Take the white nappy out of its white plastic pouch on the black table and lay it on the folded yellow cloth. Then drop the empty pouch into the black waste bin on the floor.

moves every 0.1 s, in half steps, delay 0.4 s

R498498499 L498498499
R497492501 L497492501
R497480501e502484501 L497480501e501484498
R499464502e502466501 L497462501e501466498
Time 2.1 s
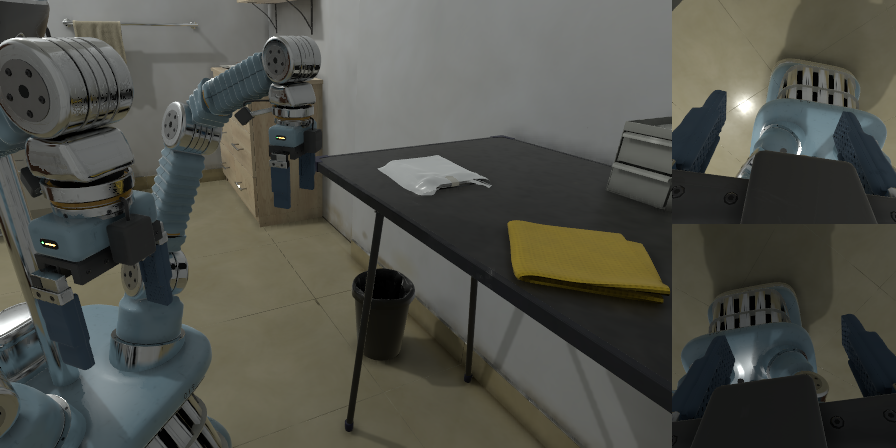C524 R450570338500600500465500406094e381545360 L486570433500600500465500406094e428548475

R498448499e504452501 L500446500e503452499
R498440499e508452503 L500440500e506452496
R498440499e508452503 L500442500e504452495
R499446502e504452501 L498448499e501452498
R499450502e500452500 L497450501e500452500
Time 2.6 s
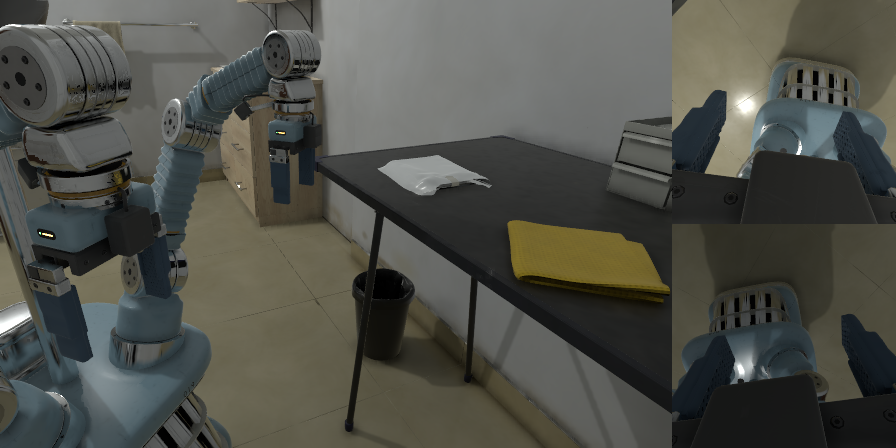C524 R450567338500600500465500406094e382542360 L485567433500600500465500406094e428546474

R498450499e500452500 L497448501e502452501
R498454499e498452499 L497452501e500452500
R498464499e492452497 L498464499e496452505
hold
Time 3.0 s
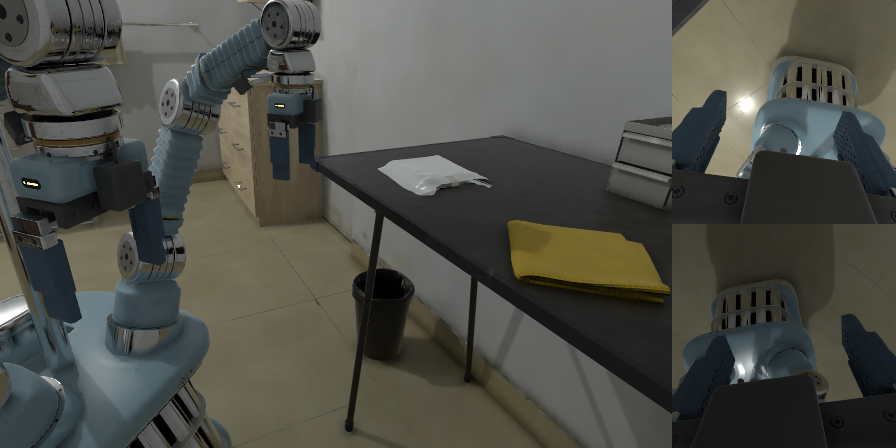C524 R450556338500600500465500406094e382533360 L486557433500600500465500406094e429536474

R497492501
hold
hold
hold
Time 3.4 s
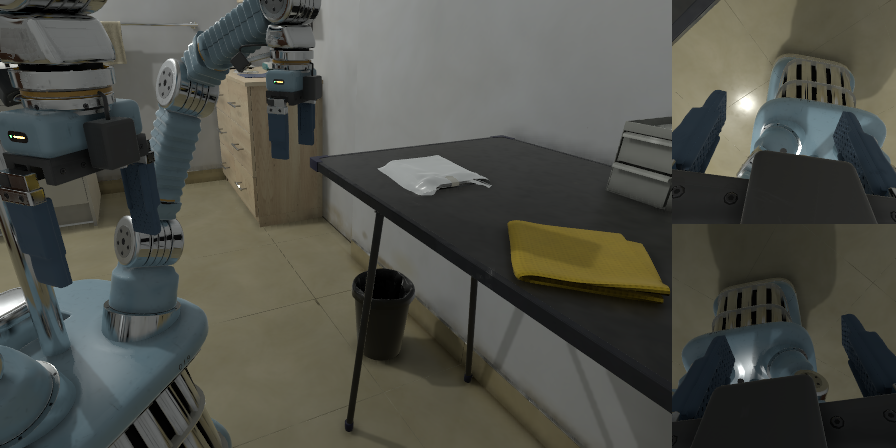C524 R450548338500600500465500406094e382524360 L486548433500600500465500406094e429527474

hold
R509502521522494498460 L515492501498492493500
R522506544544490497460 L532488501499484487500
R530508556559486496460 L542486501497480484500
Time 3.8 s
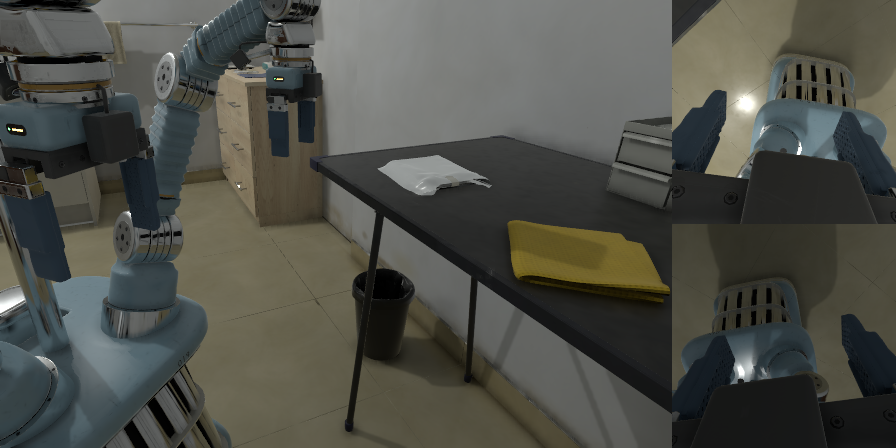C524 R450547338500600500465500406094e381522360 L486548433500600500465500406094e428526475

R532506559561486497460 L543486499497480484500
R530504558561486497471 L542486501498478482500
R530502558561486497500 L542486501498478482500
R530502558562486495500 L542486503498478482500
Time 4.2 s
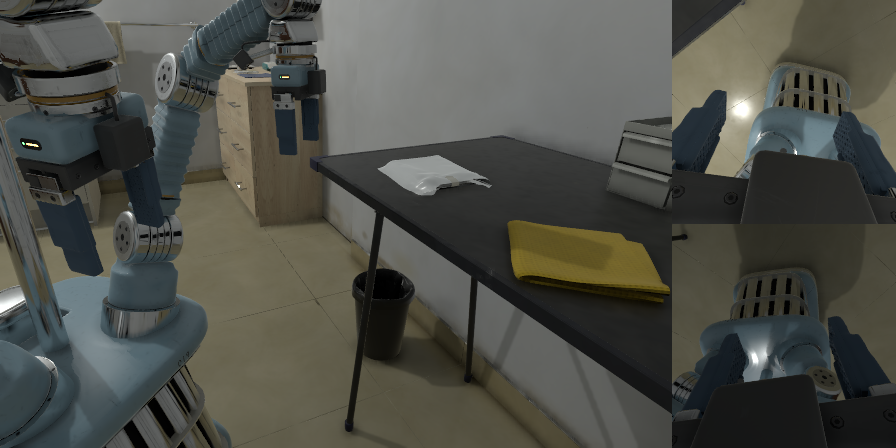C524 R453548343500598517469517406066e383523358 L489547433505600499471501404094e429526474

R529500555562486495500 L542488501497480484500
R529500555562486495500 L544490501499480485500
R529500555561486497500e533518474 L546492502499480485500
R529498553563486498500e533520469 L545494504499480485500
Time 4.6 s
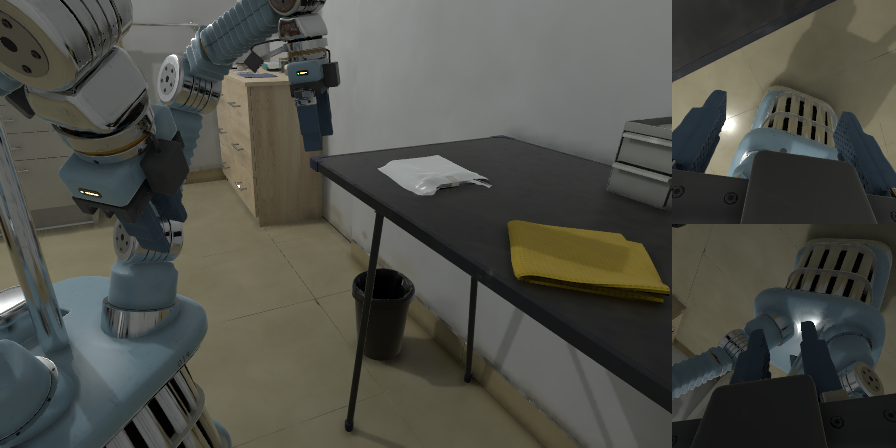C524 R459550354499584554478552418029e390525355 L498545433516599499485502401094e431526472

R528496551563486498500e534524470 L546494502499480485500
R527496548562486495500e539526476 L545496504501480485500
R525496548560486494500e541528477 L547498505501482485500
R527496548559486496500e543530475 L547502505500482487500
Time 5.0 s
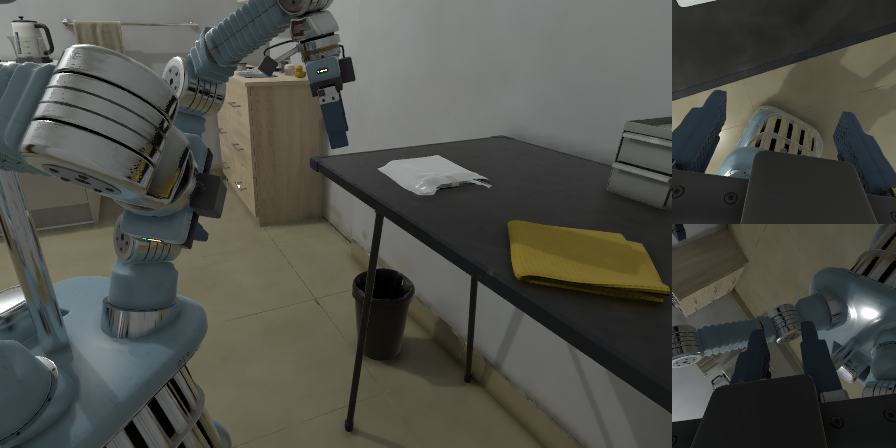C524 R465551364494557582486581443029e396528351 L507543433525597501499502400094e433527469

R528496545559486496500e548536475 L549502505500480487500
R527496542561486497500e552540474 L549506505500480487500
R527496542561486497500e554546475 L549506505502482488500
R526496539561486497500e556552476 L549508505502482490500
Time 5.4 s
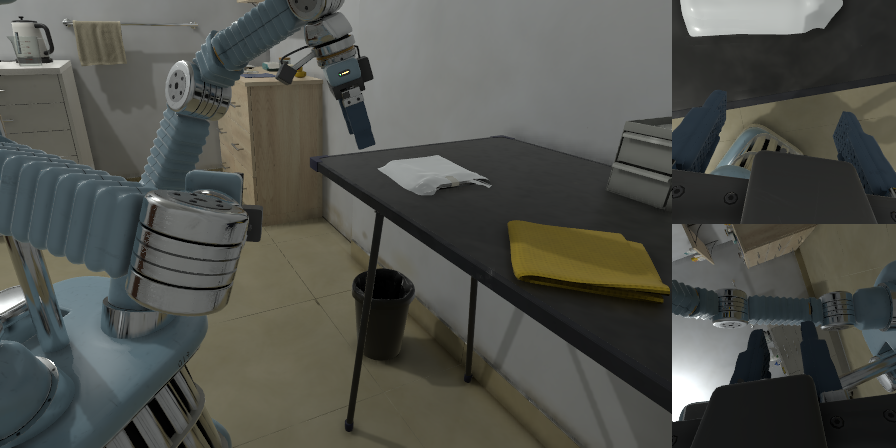C524 R471550374486520597493597479029e403533346 L516543434534594505512501401094e436528466

R527498538559486496500e559560479 L551510506502482490500
R527498536561486497500e564568483 L553512507502482490500
R524496532556488497500e562568487 L549512505503484491500
R516498521537492499500e541550492 L531508503502488494500
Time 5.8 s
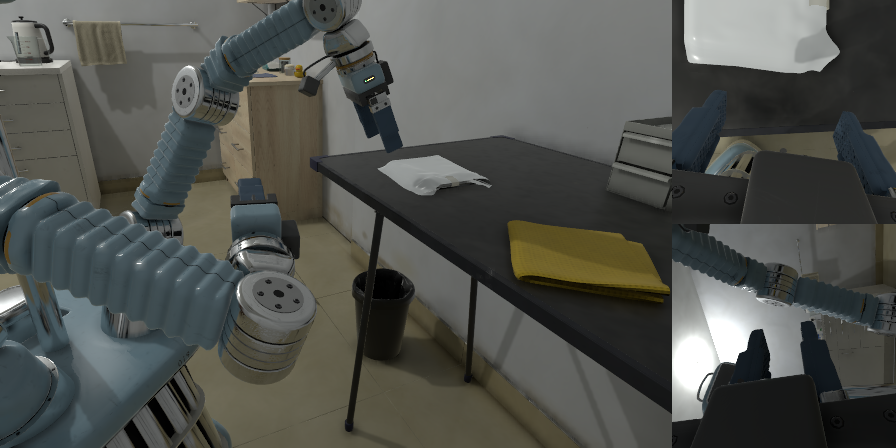C524 R476550382477482595495598518029e412540341 L526545435539591511525501403094e441530462

R505498508515496499500 L512500502501494496500
hold
hold
hold
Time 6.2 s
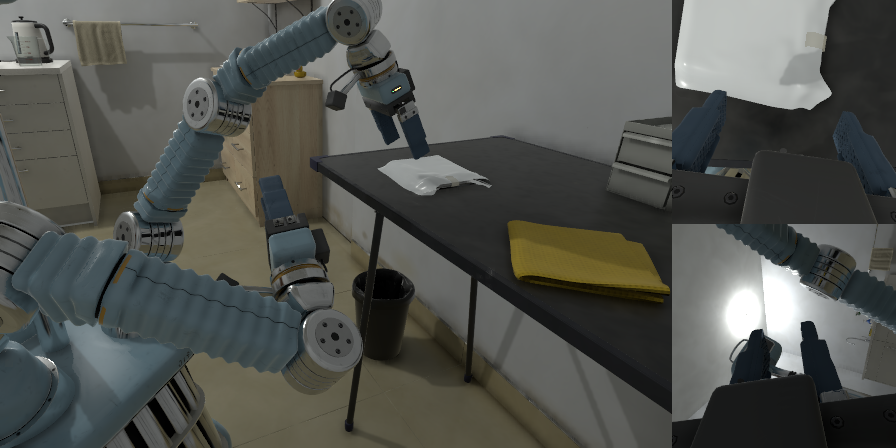C524 R482550388468448579493585553029e424552338 L536548436543589517536500407094e447535457

hold
R497496501
R496494500 L496496500
L496494500
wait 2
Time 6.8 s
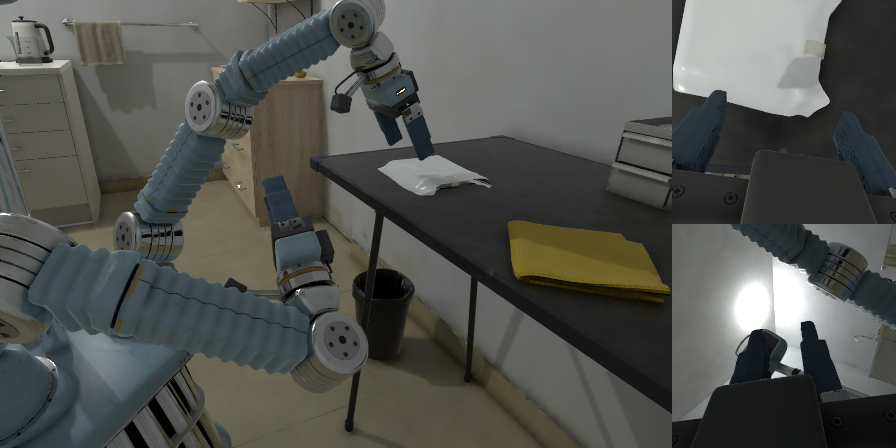C524 R482550389467446577493583555029e426555337 L537548436544588518537500407094e448536455

hold
R497496501
L511506506502500494460
L537520516506502483460
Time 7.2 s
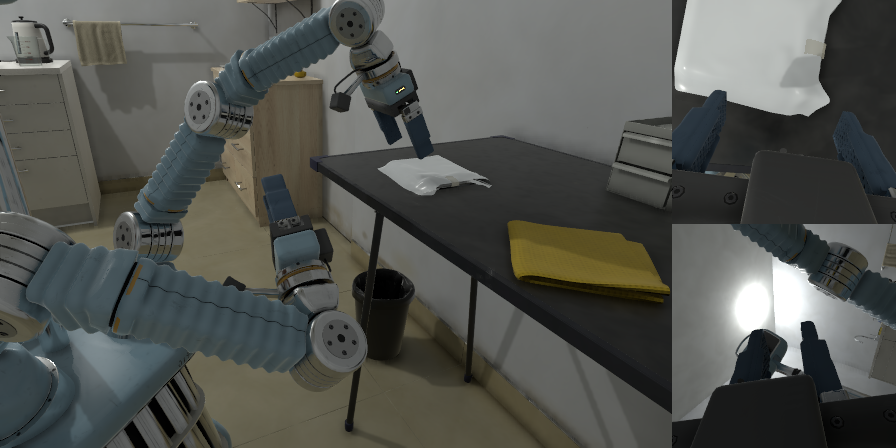C524 R482550389467446577493583555029e426554337 L537547436544588518537500407094e448536455

L554532522509502476460
L554534522509502476460
L546532519508502477467
L541532517508502479500
L530532511506502485500
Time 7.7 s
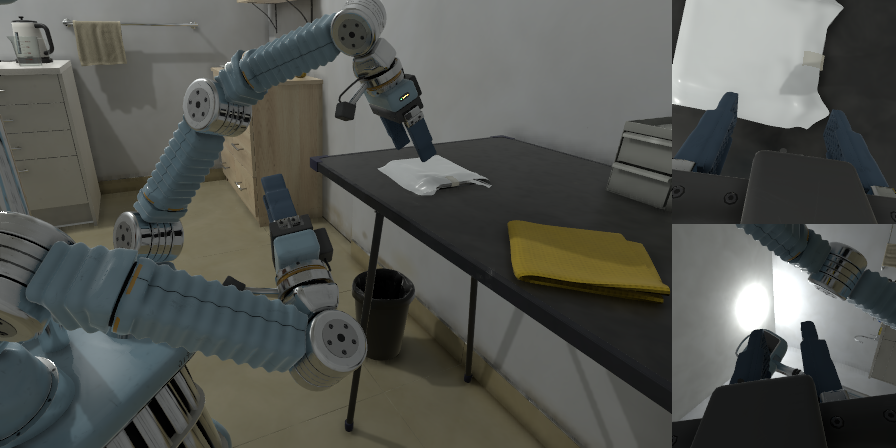C524 R482550389467446577493583555029e426554337 L541550438549585520536500407068e447535457

L517530506
L505522504500500496500
L499510502
hold
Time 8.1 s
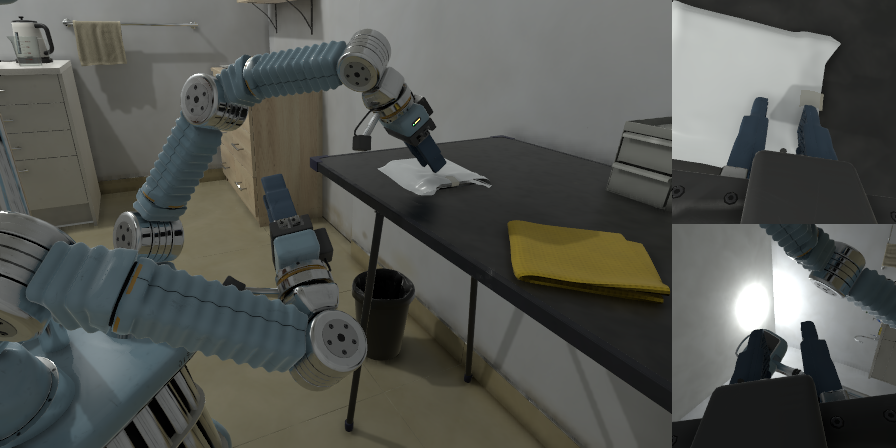C524 R482550389467446577493583555029e426554337 L550557441561576523536501407028e445533462

hold
hold
L498498499500500500496
hold
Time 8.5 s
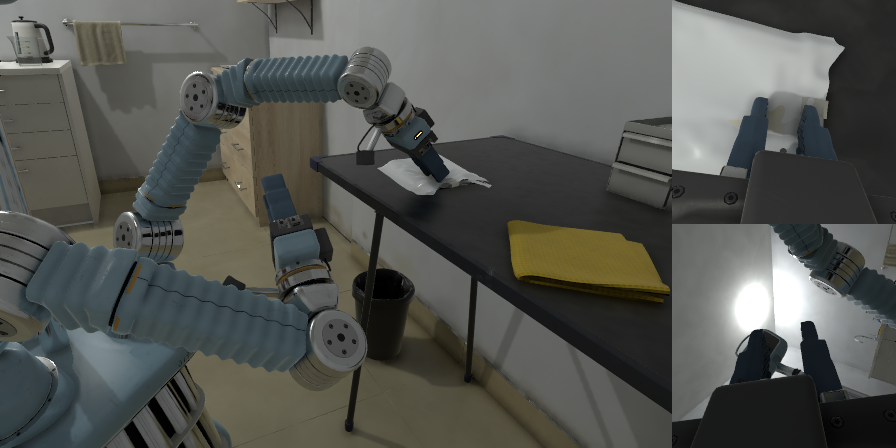C524 R482550389467446577493583555029e426554337 L552561442563574524536500407028e444532463

L498498499500500500496
hold
L498498499500500500496
hold
L498498499502500501496
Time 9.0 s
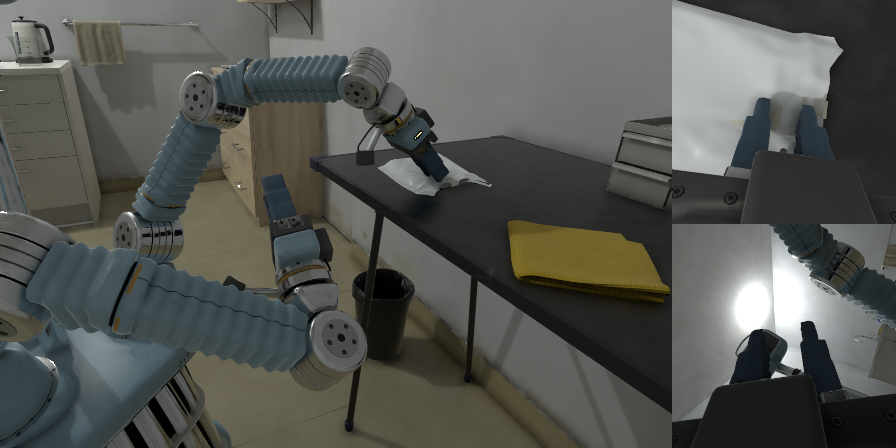C524 R482550389467446577493583555029e426554337 L552561442563574524536500407024e444532463

hold
L498498499500500500496
hold
L497498501500500500497
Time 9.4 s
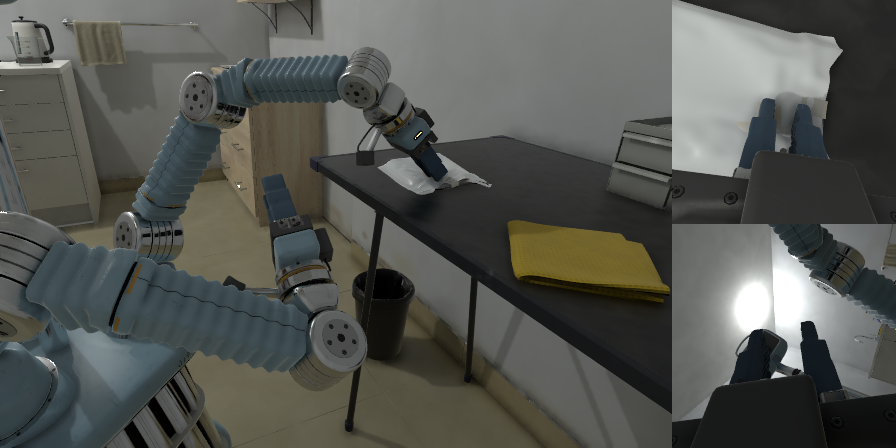C524 R482550389467446577493583555029e426554337 L552561442563574524536500407017e444532463

hold
L499498502500500500497
hold
hold
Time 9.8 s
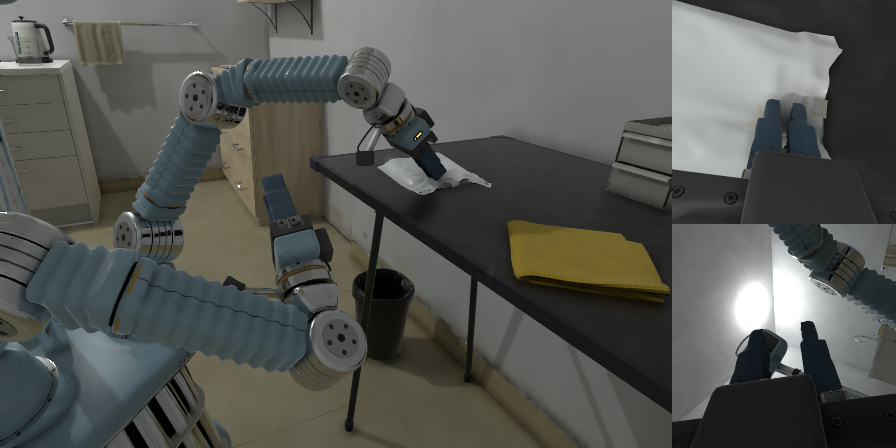C524 R482550389467446577493583555029e426554337 L552561442563574524536500407009e444532463

L498498499
hold
hold
L498492499499500502530
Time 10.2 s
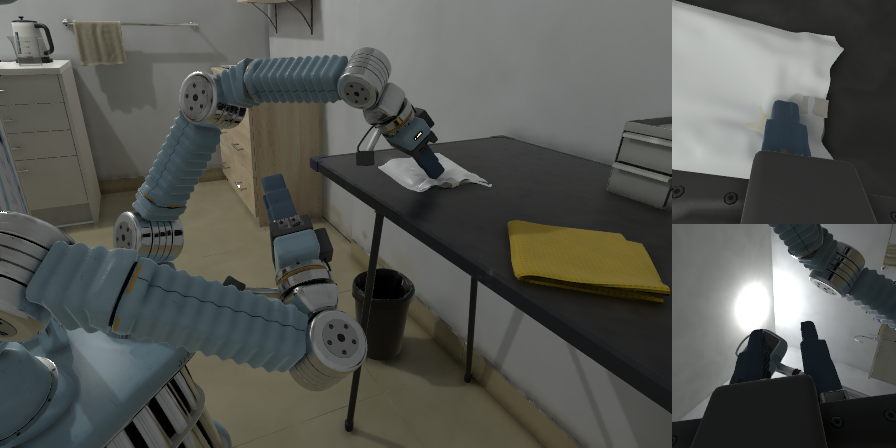C524 R482550389467446577493583555029e426554337 L552561442563574524536500407000e444532463

L500486500
L500486500497500508500
L501492503495500513500
L501498503494500517500
L502504501494500515500
L500512500496500511500
L498516499497500508500
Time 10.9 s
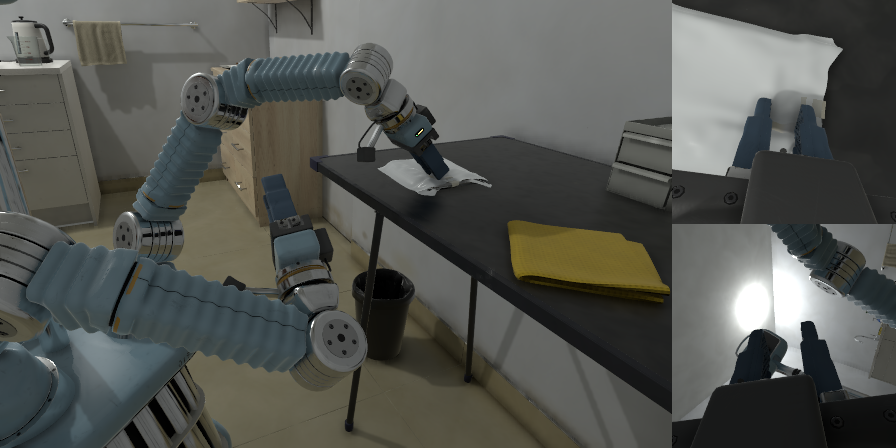C524 R482550389467446577493583555029e426554337 L552560442561575523536500407030e445533462

L497512501
hold
hold
hold
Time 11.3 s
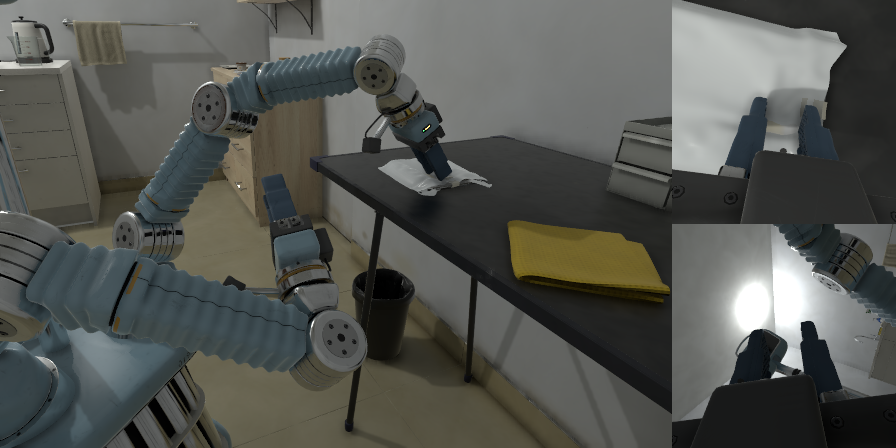C524 R482550389467446577493583555029e426554337 L552561442553582521536500407030e450537460

L500504500500500500496
hold
L498504499500500500496
hold
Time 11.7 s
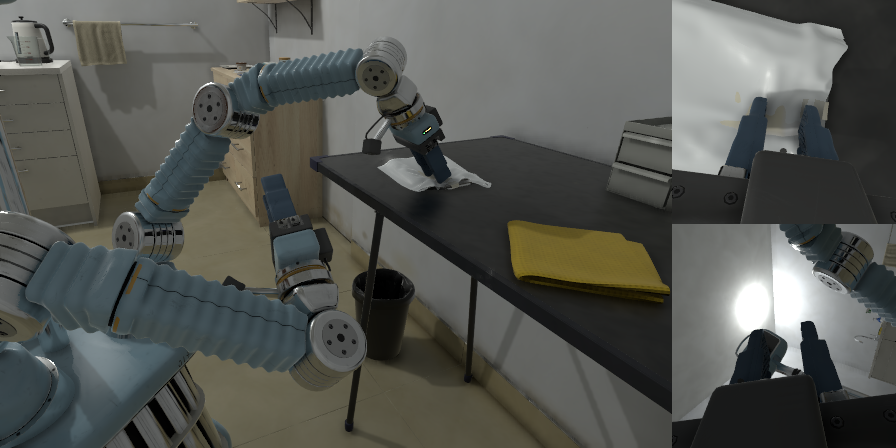C524 R482550389467446577493583555029e426554337 L552562442553583520536500407030e451537460

L500504500499500502496
hold
L500504500500500500496
hold
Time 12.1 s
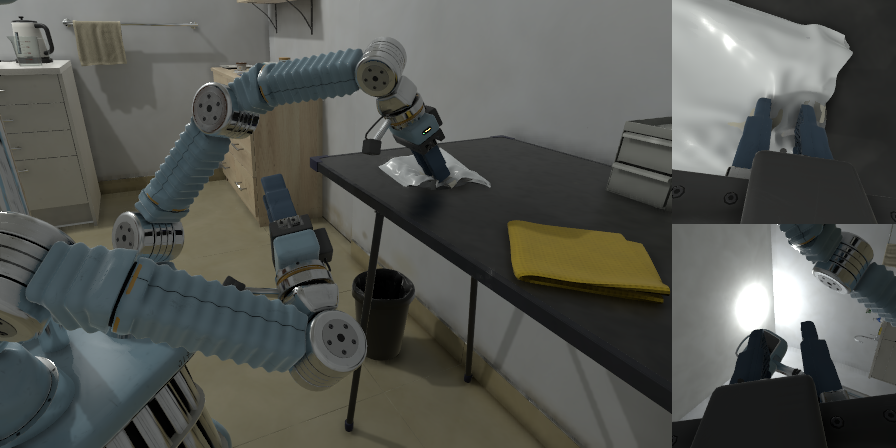C524 R482550389467446577493583555029e426554337 L552562442553583520536500407023e451537460

L498504499500500500496
hold
L500504500499500502496
hold
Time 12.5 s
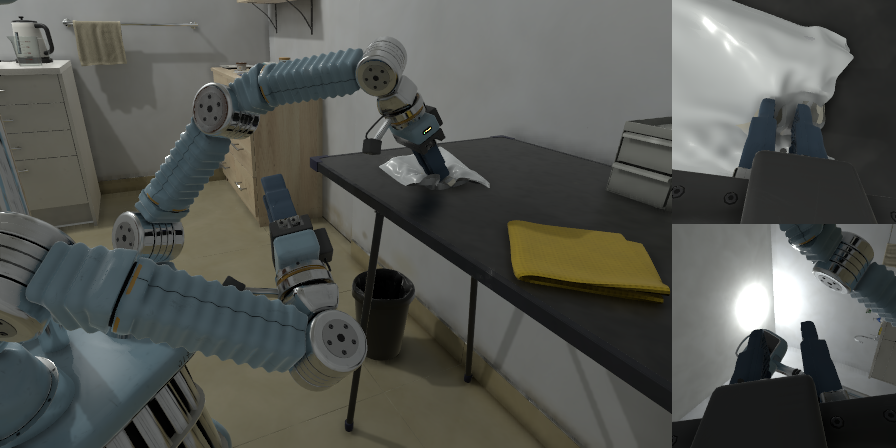C524 R482550389467446577493583555029e426554337 L552562442553583520536500407017e451537460

L500504500500500500497
hold
L498504499500500500497
hold
